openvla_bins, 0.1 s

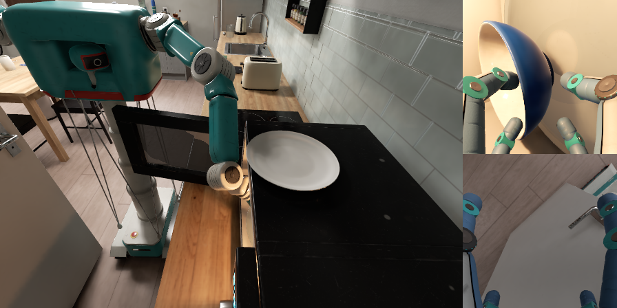R -1115 -290 477, -4 77 64, 100 4 2, 126, tips 0 -73 123, 72 0 123, 0 72 123, -72 0 123. L 149 152 600, 78 46 43, -41 89 -21, 55, tips 0 34 123, 34 0 123, 0 -34 123, -34 0 123. Camera 1510, 4 -77 -64

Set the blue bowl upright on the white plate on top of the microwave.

128 128 128 128 128 128 255 128 128 128 128 128 128 128 128 128 128 128 128 128 129 128 128 128 128 95 128 126 128 126 128 128 128 130 128 130 128 128
